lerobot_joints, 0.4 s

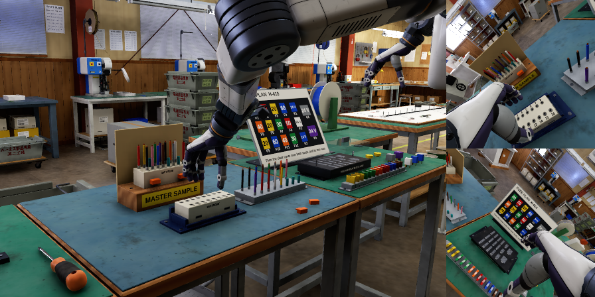R joints 10 138 -50 130 -35 2 154, 356 -471 322, 0 0 -100, 100 0 0, 96, tips 15 -12 123, 21 106 124, 4 106 125, -13 107 122, -28 104 102. L joints 67 52 -99 101 -147 44 -116, 564 216 99, 1 0 -100, -98 21 -1, 64, tips 15 -7 124, 21 -86 125, 4 -86 125, -13 -87 122, -28 -89 109. Torso joints 815. Base. Camera -24 963 372, 58 -79 -20, -80 -59 2
{"right_j1.pos": 9.5, "right_j2.pos": 138.5, "right_j3.pos": -50.1, "right_j4.pos": 129.5, "right_j5.pos": -34.8, "right_j6.pos": 2.5, "right_j7.pos": 153.6, "right_grip.pos": 100, "right_thumb_x.pos": 14.9, "right_thumb_y.pos": -12.0, "right_thumb_z.pos": 123.1, "right_index_x.pos": 21.1, "right_index_y.pos": 105.6, "right_index_z.pos": 124.2, "right_middle_x.pos": 3.9, "right_middle_y.pos": 106.3, "right_middle_z.pos": 125.3, "right_ring_x.pos": -12.6, "right_ring_y.pos": 106.7, "right_ring_z.pos": 121.6, "right_little_x.pos": -28.1, "right_little_y.pos": 104.4, "right_little_z.pos": 102.2, "left_j1.pos": 67.3, "left_j2.pos": 51.6, "left_j3.pos": -99.1, "left_j4.pos": 100.8, "left_j5.pos": -147.1, "left_j6.pos": 43.6, "left_j7.pos": -115.6, "left_grip.pos": 67, "left_thumb_x.pos": 14.6, "left_thumb_y.pos": -7.1, "left_thumb_z.pos": 124.5, "left_index_x.pos": 21.1, "left_index_y.pos": -86.0, "left_index_z.pos": 125.5, "left_middle_x.pos": 3.7, "left_middle_y.pos": -86.1, "left_middle_z.pos": 125.3, "left_ring_x.pos": -12.8, "left_ring_y.pos": -87.0, "left_ring_z.pos": 121.7, "left_little_x.pos": -27.8, "left_little_y.pos": -88.8, "left_little_z.pos": 109.3, "t1.pos": 814.7, "forward.pos": 0.0, "left.pos": 0.0, "turn_left.pos": 0.0}

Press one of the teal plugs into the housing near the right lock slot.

{"right_j1.pos": 9.4, "right_j2.pos": 138.5, "right_j3.pos": -49.9, "right_j4.pos": 129.5, "right_j5.pos": -34.8, "right_j6.pos": 2.4, "right_j7.pos": 153.6, "right_grip.pos": 100, "right_thumb_x.pos": 14.9, "right_thumb_y.pos": -12.0, "right_thumb_z.pos": 123.1, "right_index_x.pos": 21.1, "right_index_y.pos": 105.6, "right_index_z.pos": 124.3, "right_middle_x.pos": 3.9, "right_middle_y.pos": 106.3, "right_middle_z.pos": 125.3, "right_ring_x.pos": -12.6, "right_ring_y.pos": 106.7, "right_ring_z.pos": 121.6, "right_little_x.pos": -28.1, "right_little_y.pos": 104.4, "right_little_z.pos": 102.2, "left_j1.pos": 70.2, "left_j2.pos": 53.9, "left_j3.pos": -97.3, "left_j4.pos": 109.4, "left_j5.pos": -149.9, "left_j6.pos": 49.5, "left_j7.pos": -111.3, "left_grip.pos": 67, "left_thumb_x.pos": 14.6, "left_thumb_y.pos": -6.8, "left_thumb_z.pos": 124.6, "left_index_x.pos": 21.0, "left_index_y.pos": -85.8, "left_index_z.pos": 125.5, "left_middle_x.pos": 3.7, "left_middle_y.pos": -85.8, "left_middle_z.pos": 125.3, "left_ring_x.pos": -12.8, "left_ring_y.pos": -87.1, "left_ring_z.pos": 121.7, "left_little_x.pos": -27.6, "left_little_y.pos": -88.6, "left_little_z.pos": 109.4, "t1.pos": 814.8, "forward.pos": 0.0, "left.pos": -0.1, "turn_left.pos": 0.0}
